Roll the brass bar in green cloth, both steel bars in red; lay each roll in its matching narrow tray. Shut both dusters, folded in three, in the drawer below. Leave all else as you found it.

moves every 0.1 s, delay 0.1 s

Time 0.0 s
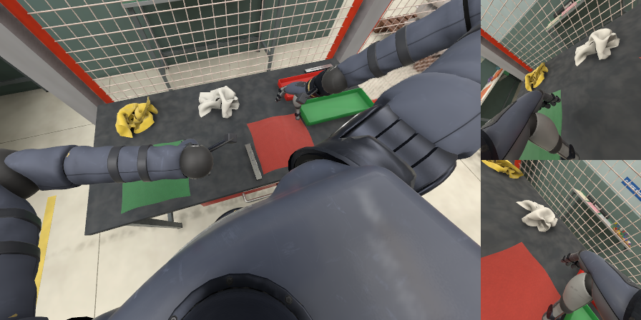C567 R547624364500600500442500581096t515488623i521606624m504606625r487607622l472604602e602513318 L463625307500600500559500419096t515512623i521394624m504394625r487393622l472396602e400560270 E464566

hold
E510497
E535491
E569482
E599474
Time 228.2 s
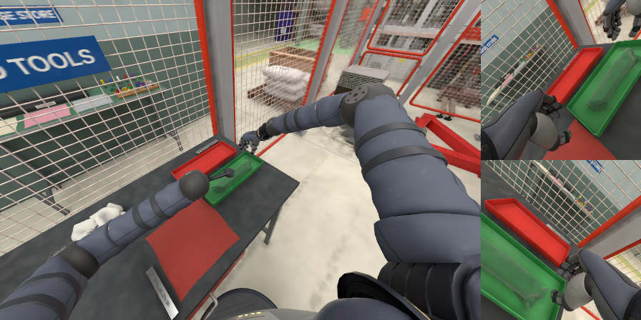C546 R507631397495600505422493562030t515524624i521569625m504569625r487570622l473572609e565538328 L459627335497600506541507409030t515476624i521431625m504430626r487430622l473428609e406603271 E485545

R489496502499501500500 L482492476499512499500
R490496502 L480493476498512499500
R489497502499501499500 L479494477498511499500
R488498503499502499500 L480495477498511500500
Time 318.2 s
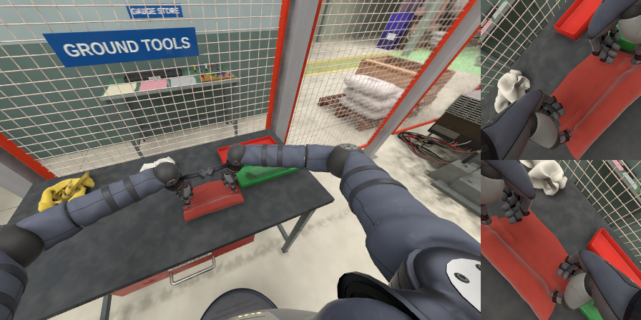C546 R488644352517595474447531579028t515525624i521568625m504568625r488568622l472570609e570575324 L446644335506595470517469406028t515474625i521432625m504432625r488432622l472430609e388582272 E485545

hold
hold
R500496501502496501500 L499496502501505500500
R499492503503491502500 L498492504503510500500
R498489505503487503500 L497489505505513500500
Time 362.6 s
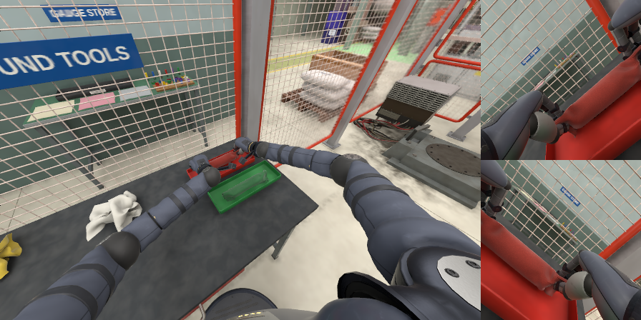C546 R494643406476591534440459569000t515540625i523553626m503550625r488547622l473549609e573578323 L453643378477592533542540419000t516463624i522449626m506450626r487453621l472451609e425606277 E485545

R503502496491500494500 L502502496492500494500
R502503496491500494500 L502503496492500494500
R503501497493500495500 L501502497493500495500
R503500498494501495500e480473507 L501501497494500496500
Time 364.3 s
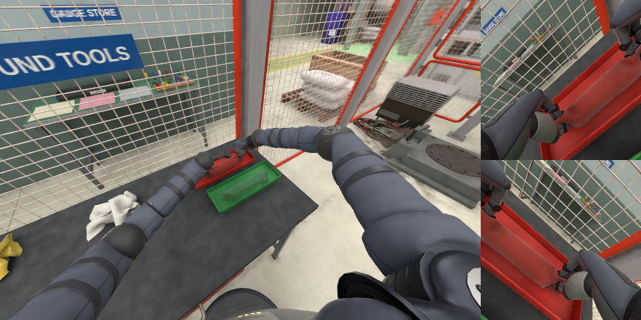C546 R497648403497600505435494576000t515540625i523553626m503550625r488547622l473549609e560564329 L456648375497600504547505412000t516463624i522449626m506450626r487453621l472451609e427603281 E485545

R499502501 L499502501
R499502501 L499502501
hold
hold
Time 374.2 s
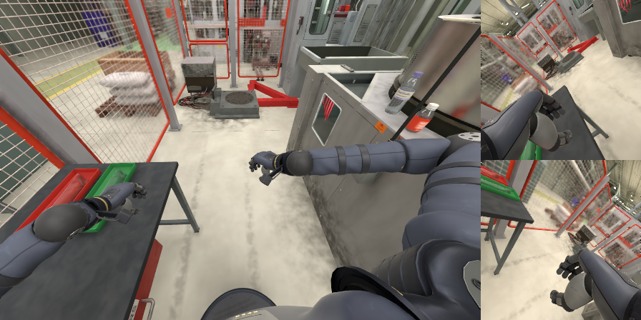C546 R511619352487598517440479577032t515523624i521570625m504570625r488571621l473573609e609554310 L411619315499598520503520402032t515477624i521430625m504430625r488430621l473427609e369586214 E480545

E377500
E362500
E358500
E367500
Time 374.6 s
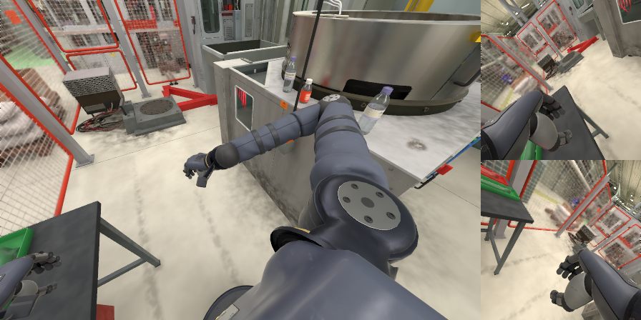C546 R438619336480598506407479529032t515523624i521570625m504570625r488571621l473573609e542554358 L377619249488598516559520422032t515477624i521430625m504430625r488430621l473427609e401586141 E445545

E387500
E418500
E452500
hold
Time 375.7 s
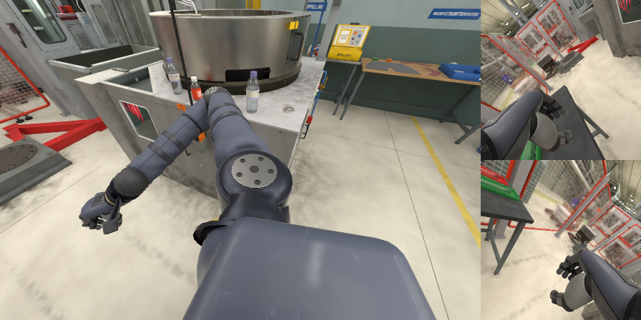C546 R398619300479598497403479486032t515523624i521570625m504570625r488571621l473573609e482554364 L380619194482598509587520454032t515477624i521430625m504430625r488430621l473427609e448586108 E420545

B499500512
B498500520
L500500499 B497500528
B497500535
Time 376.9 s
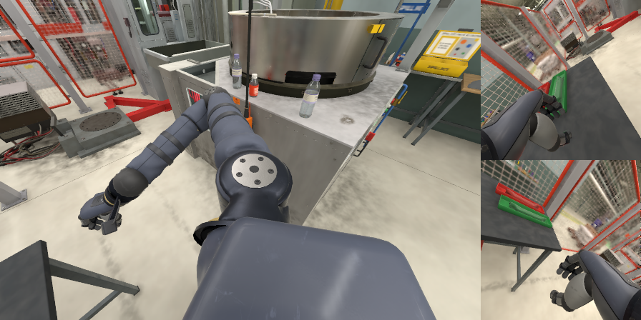C546 R397619299479598497403479486032t515523624i521570625m504570625r488571621l473573609e478554363 L380619194482598509587520454032t515477624i521430625m504430625r488430621l473427609e452585105 E420545

B492499578
R500500499 B492499580
B492499581
B492499581
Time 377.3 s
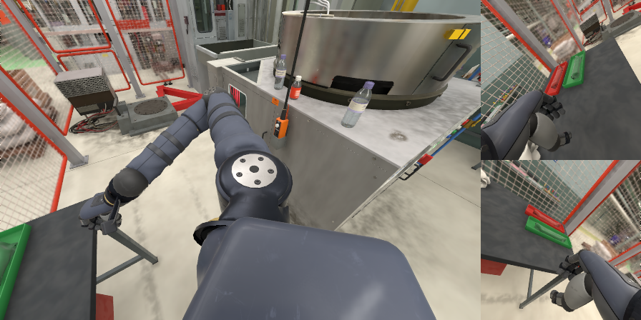C546 R397619299479598497403479486032t515523624i521570625m504570625r488571621l473573609e481554364 L380619194482598509587520454032t515477624i521430625m504430625r488430621l473427609e448585107 E420545

B492499580
B493499579
B493499576
B493499573
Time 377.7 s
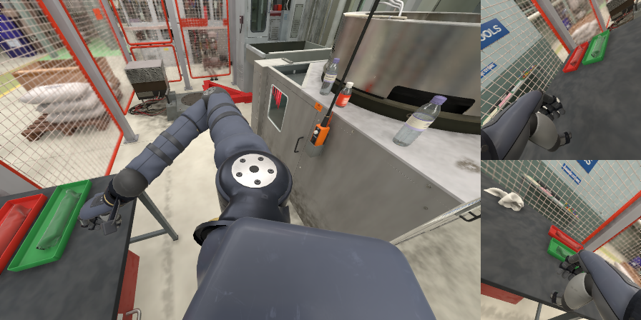C546 R397619299479598497403479486032t515523624i521570625m504570625r488571621l473573609e481554364 L380619194482598509587520454032t515477624i521430625m504430625r488430621l473427609e448585108 E420545

B493499569
B494499565
B494499559
R500500501 B495500554
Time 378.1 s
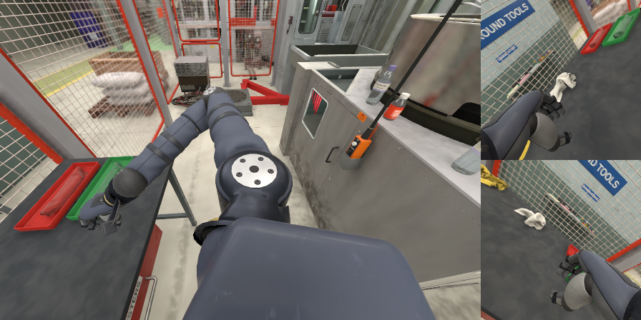C546 R397619299479598497403479486032t515523624i521570625m504570625r488571621l473573609e481554364 L380619194482598509587520454032t515477624i521430625m504430625r488430621l473427609e448585108 E420545

B496500548
R501500501 B496500542
B496500534
B498500527
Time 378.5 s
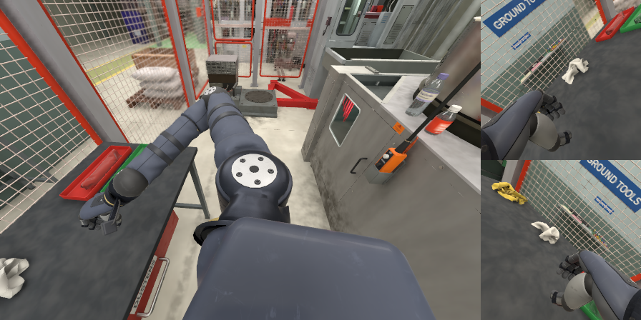C546 R398619299479598497403479486032t515523624i521570625m504570625r488571621l473573609e481554364 L380620194482598509587520454032t515477624i521430625m504430625r488430621l473427609e448585107 E420545

R501500501 L500499501 B499500519
L499500502 B499500512
R500500502 B501500505
B510500501
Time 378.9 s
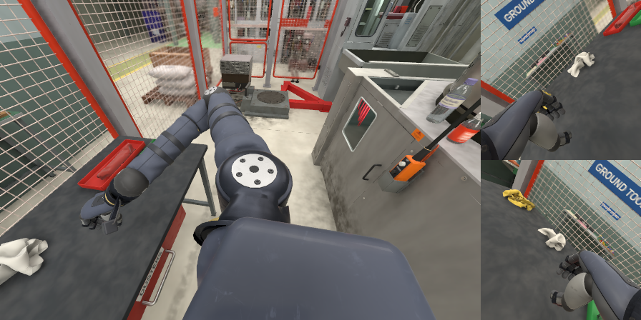C546 R398619300479598497403479486032t515523624i521570625m504570625r488571621l473573609e482554364 L380619194482598509587520454032t515477624i521430625m504430625r488430621l473427609e448585108 E420545

R500500500 B524500499
B539500499
B549500500
B552500501
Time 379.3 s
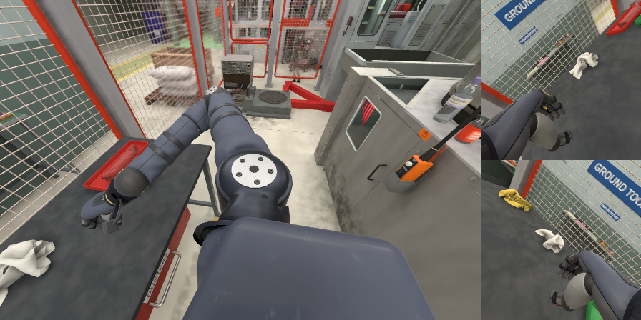C546 R397619300479598497403479486032t515523624i521570625m504570625r488571621l473573609e477554365 L379619194482598509587521455032t515477624i521430625m504430625r488430621l473427609e444586108 E420545

B550500500
B542500500
B528500500
B512500500
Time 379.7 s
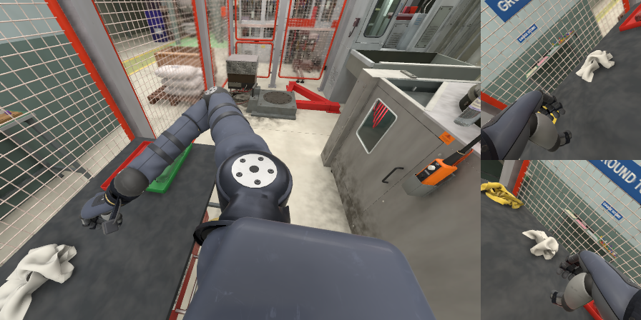C546 R398620300480598497403479486032t515523624i521570625m504570625r488571621l473573609e482554364 L380620194483598509587520454032t515477624i521430625m504430625r488430621l473427609e448585108 E420545

hold
hold
hold
hold
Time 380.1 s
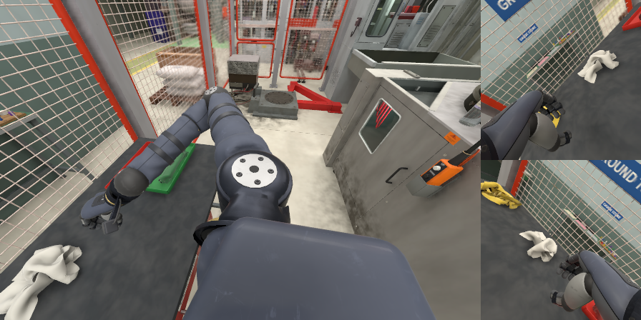C546 R397619300479598497403479486032t515523624i521570625m504570625r488571621l473573609e481554364 L379619194482598509587520454032t515477624i521430625m504430625r488430621l473427609e447586108 E420545

hold
hold
hold
E501500
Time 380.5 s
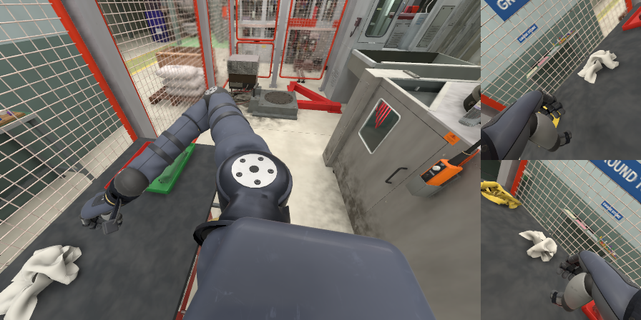C546 R398619300479598497403479486032t515523624i521570625m504570625r488571621l473573609e482554364 L380620194482598509587520454032t515477624i521430625m504430625r488430621l473427609e448585108 E420545

E513500
E536500
E565500
E596500
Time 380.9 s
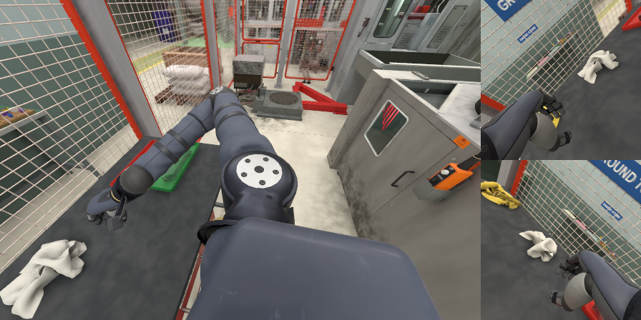C546 R405619308479598499402479494032t515523624i521570625m504570625r488571621l473573609e494554365 L377619205483598511582520447032t515477624i521430625m504430625r488430621l473427609e437585113 E425545

E622500
E642500
E653500
E655500
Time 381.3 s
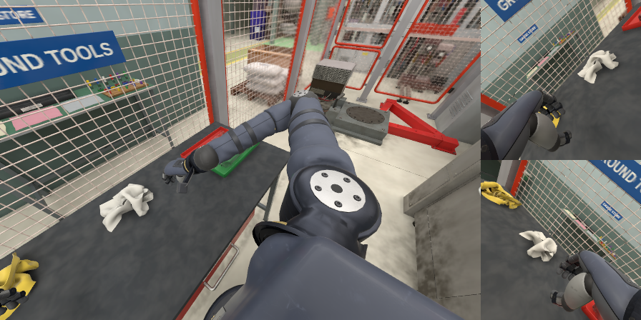C546 R449619342481598508410479538032t515523624i521570625m504570625r488571621l473573609e554554354 L379619261489598517551520416032t515477624i521430625m504430625r488430621l473427609e393585151 E451545

E648500
E633500
E609500
E579500
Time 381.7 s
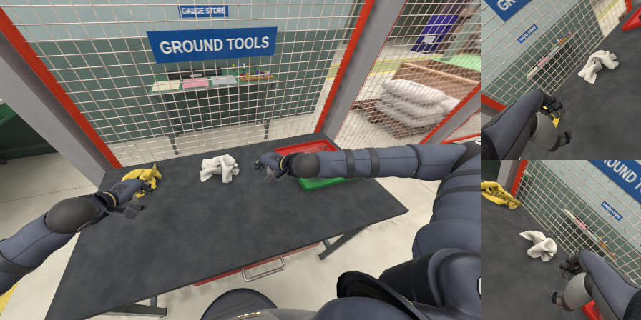C546 R529619348490598518452479585032t515523624i521570625m504570625r488571621l473573609e620554293 L424619327502598520489520403032t515477624i521430625m504430625r488430621l473427609e368585233 E489545

E546500
hold
hold
hold
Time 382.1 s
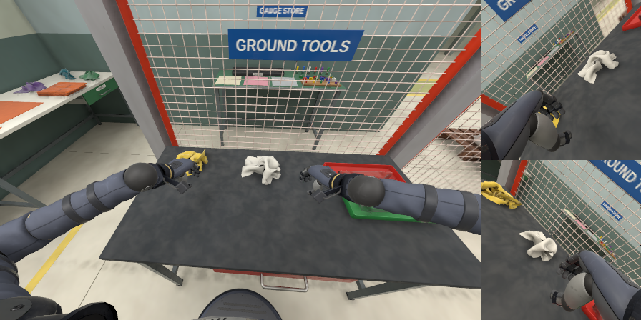C546 R561619335495598520477479595032t515523624i521570625m504570625r488571621l473573609e633554258 L454619344507598519462520409032t515477624i521430625m504430625r488430621l473427609e374585268 E505545

hold
hold
hold
R492502506500501500500t500503500i500497500m500497500r500497500l500497500 L513502507500504500500t500497500i500502500m500502500r500502500l500503500
R484505513499501500500t500508499m500498500 L527504515499509501500t500493499i500503500m500501500
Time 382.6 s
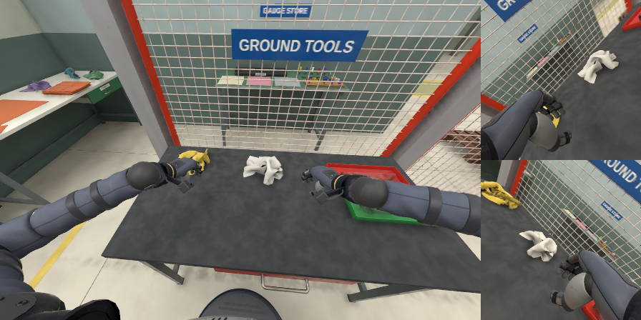C546 R560619336495598521478479595031t515523624i521570625m504570625r488571621l473573609e632554260 L457620346508598518460520411032t515477624i521430625m504430625r488430621l472427609e376587271 E505545

R479508519498502500500t500503500m500497500 L536506523498513501500t500498500i500502500m500502500l500502500
R476510522498503499500t501509498i500496499m500497499 L540507526499515501500t500492498i500504499
R475510521498503499500t500498500i500499500m500499500 L540508525499516501500t500502500i500500501
R477510518498502500500i500501500e479504531 L538508522499516501500i500499500
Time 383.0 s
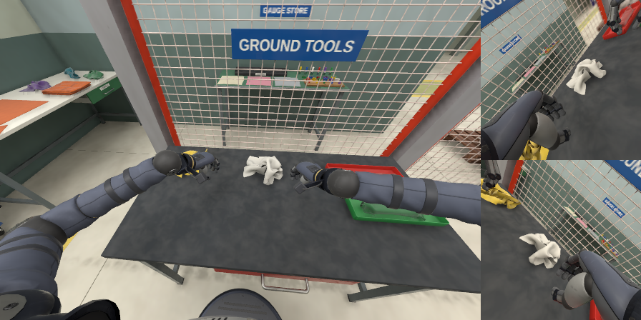C546 R550624344497598517481482597020t516531623i521565625m504566625r488568621l473570609e624556274 L474623355510599514441517421022t515470623i521434625m504432625r488431621l472430609e389593284 E505545

R479510516499502500500t499495501e478504528 L536509521499515501500t500504501
R480510516499503500500 L534510521499515500500
R481512515498502500500 L531511521499516500500
R484513513498502499500 L529512520499516501500
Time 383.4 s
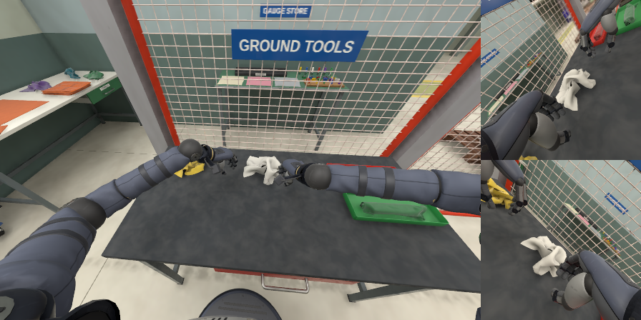C546 R541629352497599515485485598026t515526624i521568625m504567625r488568621l473570609e615559285 L489628365511599509423514438027t515474624i521432625m504432625r488432621l472430609e403594297 E505545

R486512511498502499500 L526512518499514502500
R486512511497502500500 L524513517499512503500
R487513510497501500500 L523515515499511503500
R489514509497501500500 L522515515499511503500
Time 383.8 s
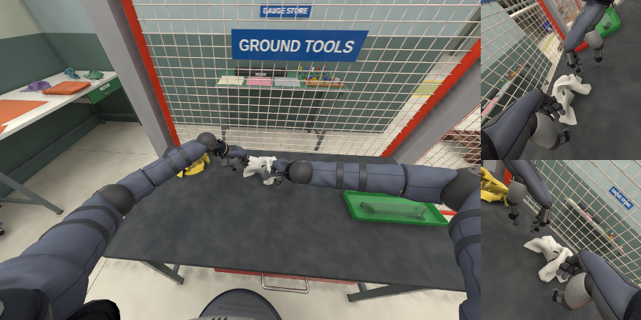C546 R535634356499599511487489599026t515526624i521568625m504567625r488568621l473570609e609561291 L499633372509600505413510452027t515474624i521432625m504432625r488432621l472430609e415593304 E505545

R490515508496501499500 L519517515499511503500
R491515507496501499500e484504511 L517517514499511503500
R493513505497501500500e488502508 L513515510499509503500
R496509503499501500500 L509511507500507503500
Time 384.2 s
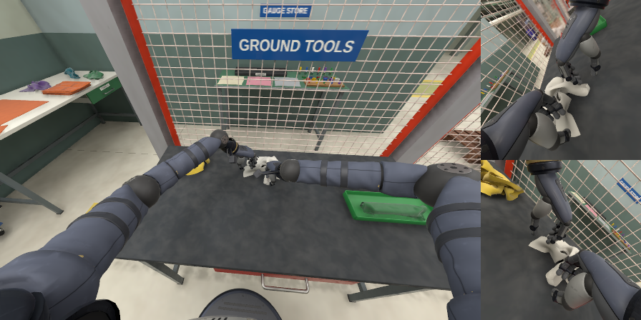C546 R531641360499600504489496599026t515526624i521568625m504567625r488568621l473570609e600564296 L508641378504600501405504469027t515474624i521432625m504432625r488432621l472430609e435590310 E505545

R498505501 L504505503
hold
R500499500500500500500
hold
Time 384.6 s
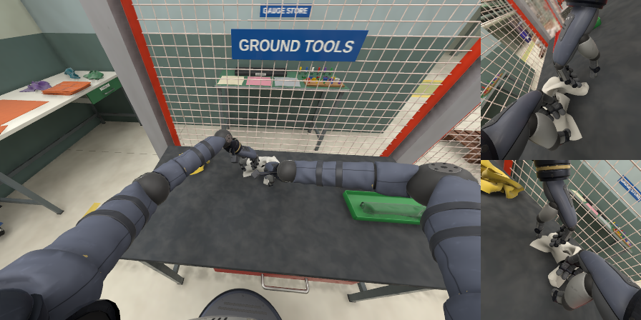C546 R530642360500600504489496599026t515526624i521568625m504567625r488568621l473570609e599565297 L509643379503600501404503472027t515474624i521432625m504432625r488432621l472430609e438590311 E505545

R500500500
hold
L500500501
hold
L500500501
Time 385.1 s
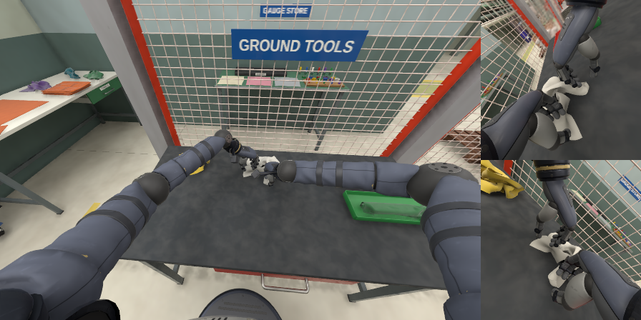C546 R530642360500600504489496599026t515526624i521568625m504567625r488568621l473570609e599565297 L509643379503600501404503472027t515474624i521432625m504432625r488432621l472430609e438589311 E505545

hold
hold
hold
R500503500 L500504500
R500507501 L499509500
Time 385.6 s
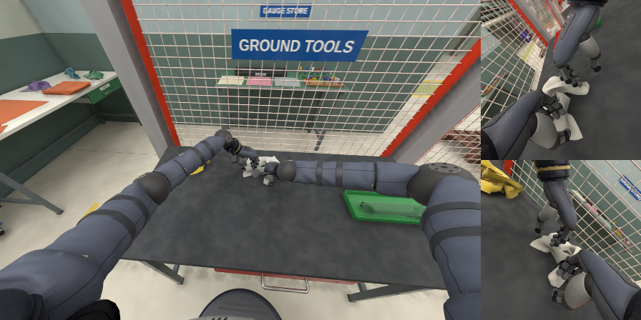C546 R530643360500600504489496599026t515526624i521568625m504567625r488568621l473570609e599565297 L509643380503600501404503472027t515474624i521432625m504432625r488432621l472430609e438590311 E505545

R500510502 L499511500
R500511502 L500512500
R500509501 L500511500
R500507500 L499509500
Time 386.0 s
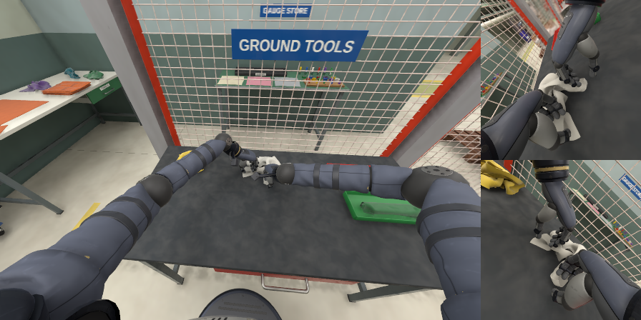C546 R530647361500600504489496599026t515526624i521568625m504567625r488568621l473570609e598568297 L509648380503600501404503472027t515474624i521432625m504432625r488432621l472430609e440591310 E505545

R500507499 L500507500
R501506499 L500507500
R501504500 L500505500
R500502501 Lm500500501
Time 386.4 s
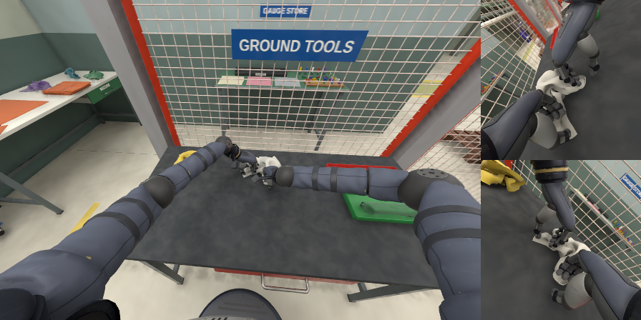C546 R531650361500600504489496599026t515526624i521568625m504567625r488568621l473570609e598570297 L509651380503600501404503472027t515474624i521432625m504433624r488432621l472430609e441592310 E505545

L500503500m500499501
R500501500
Lm500498501
Li500500501
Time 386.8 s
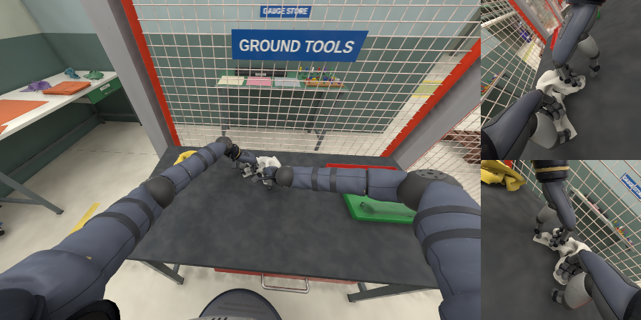C546 R531650361500600504489496599026t515526624i521568625m504567625r488568621l473570609e598570297 L509651380503600502404503472026t515474624i521432625m504433625r488432621l472430609e442592310 E505545

hold
Lm500497502
Rm500499500 Li500501500m500498501l500501500
R500500501t500505500i500496500m500495500r500496500l500495500 Lt500496501i500506500m500504501r500504500l500505500
L500503500t500496500m500505500
R500500501i500496500m500495500r500496500l500495500 L501503500t500496500i500506500m500505500r500504500l500505500
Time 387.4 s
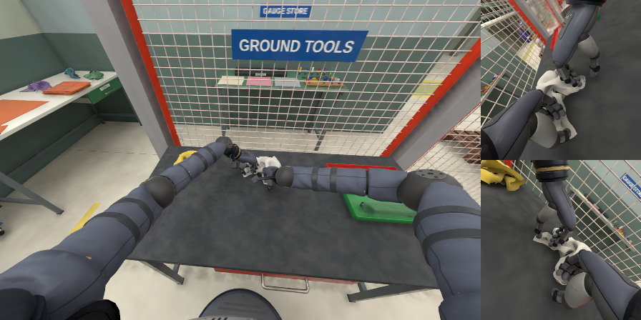C546 R531650361500600504489496599020t515529624i521565625m504563625r488565621l473567609e598570297 L509651380503600502404504472020t515472625i521437626m504436626r488434621l472433609e442592310 E505545

R500500501t500504500i500496500m500495500r500496500l500495500 Lt500495500i500507500m500506500r500504500l500506500
Rt500503500i500496500m500495500r500496500l500496500 L500503500i500506500m500505500r500504500
R500500501t500503500i500496500m500495500r500496500l500496500 L500503500t500496500i500507499m500505500r500504500l500506500
R500500502t500504500i500496500m500495500r500496500l500496500 L501504500t500495500i500507500m500505500r500504500l500506500
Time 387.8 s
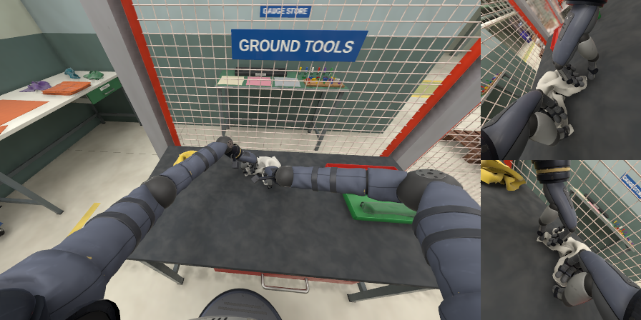C546 R531650361500600504489496599012t515533624i521561625m504558625r488561621l473562609e598570297 L510651380503600502404504472011t515468625i521442626m504442625r488439621l472439609e442592310 E505545

Ri500496500m500495500r500496500l500496500 Lt500494500i500507500m500505500r500504500l500506500
Rt500504500i500495500m500495500r500496500l500496500 L500503500i500507499m500505500r500504500l500506500
R500500501t500504500i500495500m500495500r500496500l500496500 L501504500t500493499i500507498m500506500r500505500l501506500
Rt500504500i500495500m500495500r500496500l500496500 Lt500492499m500506499r500505500l501506500
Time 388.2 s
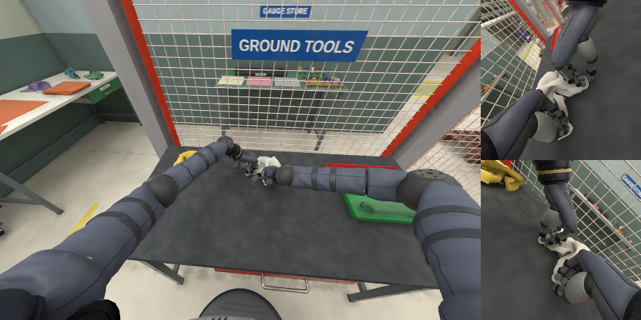C546 R531650362500600504489496599003t515537624i521556625m504552626r488557621l473557609e598570297 L510651381503600502404503472002t515465625i521449626m504446626r488443621l472446610e443592310 E505545

R500501501t500504500i500495500m500495500r500496500l500496500 L501503501t500497499m500506499r500505500
R500501501t500505500i500494500r500496500l500495500 L501504501499500500500t501488496i500505498m500503498r500507500
Rt500507500i500493499r500496500l500495500 L500504500t502475490i499511495m501507496
R500500501i500495499r500495500l500496500 Lt504463482i498517491m501509494
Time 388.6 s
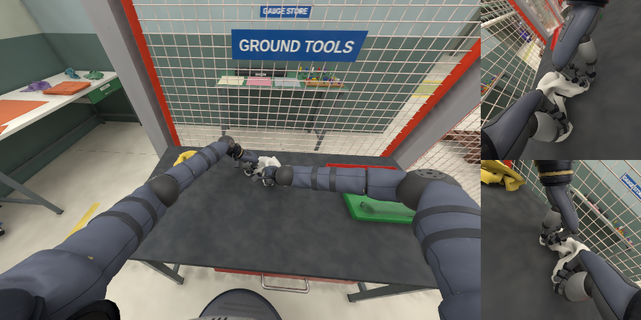C546 R531650362500600504489496599000t515537626i521552626m504550627r488551621l472551609e597570297 L511651381503600501404503472000t515461624i522455624m504450625r488451622l473451610e445591311 E505545

Rt502519493i499490496m501493496 Lt504464482m501510495
Rt504532485i498483492m501490494r500497500
Rt505540479i497479490m501487493 Li497517491
hold
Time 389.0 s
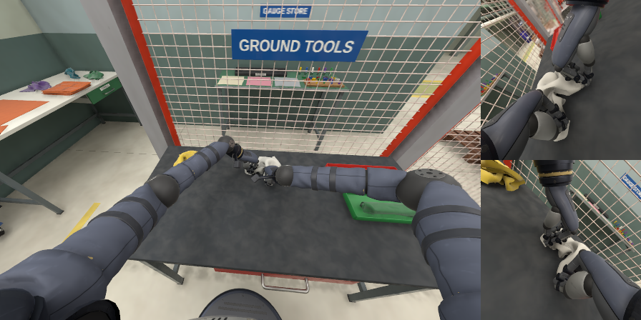C546 R531650362500600504489496599000t513542625i520547624m504548626r488547622l472549609e597570297 L511651381503600501404504472000t513458624i521453624m503449625r488453622l473451610e445591311 E505545

hold
Rt506535481m499488493
Lt506467482m502512495
hold
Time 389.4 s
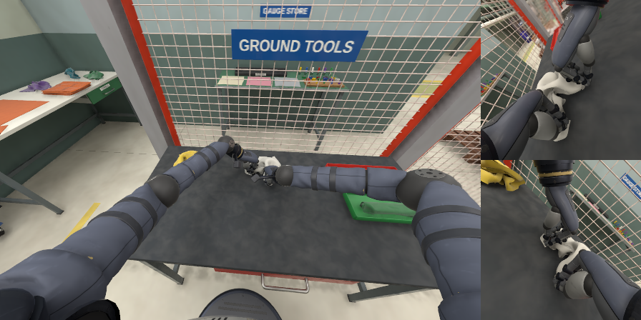C546 R531650362500600504489496599000t513543624i521547624m504549627r488547622l472549609e597570297 L511651381503600501404504472000t514458624i522454624m504449625r488453622l473451610e445591311 E505545

hold
hold
hold
hold
hold
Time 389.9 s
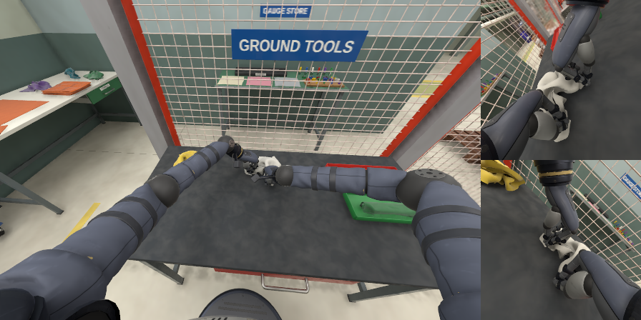C546 R531650362500600504489496599000t512546623i521547624m502550627r488547622l472549609e597570297 L511651381503600501404504472000t515458624i522453625m507449626r488453622l473451610e445591311 E505545

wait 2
R500498500 L499501499
R500494500 L498498498
R500490499 L498493498
R500487498 L498487497
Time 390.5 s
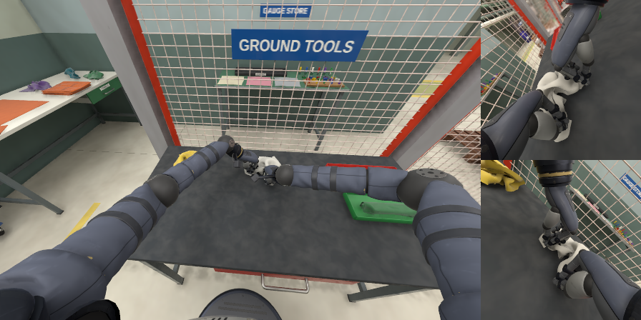C546 R531648362500600504489496599000t512546623i521546624m502550627r488547622l472549609e598569297 L511650380503600501404503472000t515458624i522453625m508449626r488453622l473451610e443591310 E505545

R502484497501497500500e506488499 L497483496500500499500
R503482496502493500500e511485496 L495482495501500498500
R504480495503490501500e514486493 L494480492501500497500
R506478494503489501500 L492478490501500496500
